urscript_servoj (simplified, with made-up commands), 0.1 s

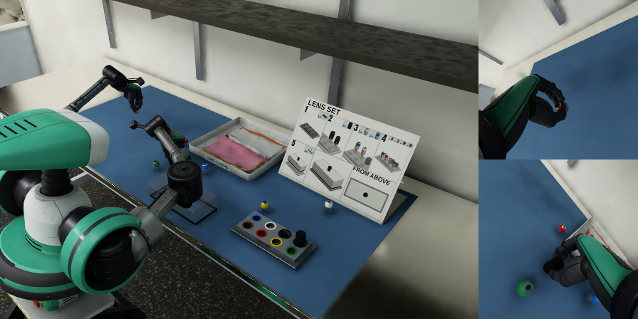R joints 102 -8 -89 63 -120 66 -125, 580 206 44, 4 3 -100, 93 37 5, 22, tips 15 29 124, 24 66 126, 6 65 125, -10 41 58, -22 41 53. L joints 89 56 -52 63 51 -77 28, 655 513 119, 4 3 -100, -88 -47 -5, 17, tips 14 -30 124, 23 -60 125, 6 -62 126, -10 -43 56, -22 -42 51. Torso joints 207. Base. Camera -241 -873 906, 62 55 -55, 66 -75 0
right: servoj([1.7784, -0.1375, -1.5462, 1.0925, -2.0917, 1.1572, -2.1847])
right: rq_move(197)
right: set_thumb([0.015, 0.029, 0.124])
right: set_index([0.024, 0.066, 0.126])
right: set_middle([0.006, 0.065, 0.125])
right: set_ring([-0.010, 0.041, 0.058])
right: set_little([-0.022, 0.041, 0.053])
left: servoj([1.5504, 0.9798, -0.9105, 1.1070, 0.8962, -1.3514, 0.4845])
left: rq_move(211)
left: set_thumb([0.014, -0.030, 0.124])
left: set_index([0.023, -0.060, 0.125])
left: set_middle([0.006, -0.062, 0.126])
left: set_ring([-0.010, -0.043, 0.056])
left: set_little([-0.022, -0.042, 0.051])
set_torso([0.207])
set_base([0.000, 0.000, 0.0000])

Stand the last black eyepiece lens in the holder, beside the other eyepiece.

right: servoj([1.7901, -0.1388, -1.5377, 1.0895, -2.0821, 1.1663, -2.1921])
right: rq_move(236)
right: set_thumb([0.016, 0.040, 0.122])
right: set_index([0.023, 0.060, 0.124])
right: set_middle([0.006, 0.060, 0.124])
right: set_ring([-0.010, 0.042, 0.056])
right: set_little([-0.022, 0.042, 0.051])
left: servoj([1.5505, 0.9808, -0.9103, 1.1090, 0.8963, -1.3523, 0.4852])
left: rq_move(250)
left: set_thumb([0.015, -0.041, 0.121])
left: set_index([0.022, -0.054, 0.123])
left: set_middle([0.006, -0.057, 0.124])
left: set_ring([-0.010, -0.043, 0.055])
left: set_little([-0.021, -0.041, 0.051])
